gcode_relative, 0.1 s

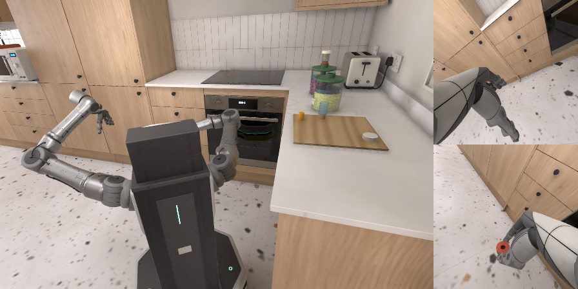R 554 -21 504, -6 16 -99, 100 3 -6, 15, tips 15 28 134, 16 70 135, 7 48 68, -11 46 60. L 623 319 804, 0 0 -100, -94 34 0, 104, tips 9 10 133, 25 -112 135, 6 -113 135, -11 -113 131. Base. Camera -737 -3 1311, 85 -21 -47, -27 -96 -6

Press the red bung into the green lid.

T1 G91 G1 X2.1 Y8.8 Z22.0 A2.4 B0.0 C1.0 S0.3
